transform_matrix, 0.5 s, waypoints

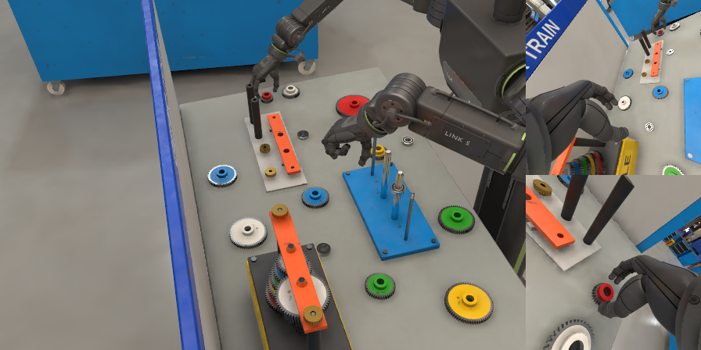R 525 -416 31, 0 0 -100, 99 17 0, 44, tips 12 11 104, 20 68 105, 6 68 105, -8 33 55, -18 33 50. L 481 218 304, 0 1 -100, -70 71 0, 42, tips 13 -12 105, 20 -66 105, 5 -66 105, -8 -34 56, -18 -33 50. Base. Camera 756 980 1047, -10 -71 -70, -97 21 -8
right matrix: -0.172 0.985 0.000 0.525 0.985 0.172 -0.002 -0.416 -0.002 0.000 -1.000 0.031; gripper: 0.044; thumb: 0.012 0.011 0.104; index: 0.020 0.068 0.105; middle: 0.006 0.068 0.105; ring: -0.008 0.033 0.055; little: -0.018 0.033 0.050
left matrix: -0.712 -0.702 0.000 0.481 -0.702 0.712 0.006 0.218 -0.004 0.004 -1.000 0.304; gripper: 0.042; thumb: 0.013 -0.012 0.105; index: 0.020 -0.066 0.105; middle: 0.005 -0.066 0.105; ring: -0.008 -0.034 0.056; little: -0.018 -0.033 0.050
base: 0.000 0.000 0.000

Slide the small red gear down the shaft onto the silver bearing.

right matrix: -0.172 0.985 0.002 0.525 0.985 0.172 -0.002 -0.417 -0.002 0.001 -1.000 0.025; middle: 0.005 0.069 0.105; little: -0.018 0.033 0.049
left matrix: -0.712 -0.702 0.000 0.480 -0.702 0.712 0.005 0.218 -0.004 0.004 -1.000 0.305; thumb: 0.012 -0.012 0.104; ring: -0.008 -0.034 0.055; little: -0.018 -0.033 0.051
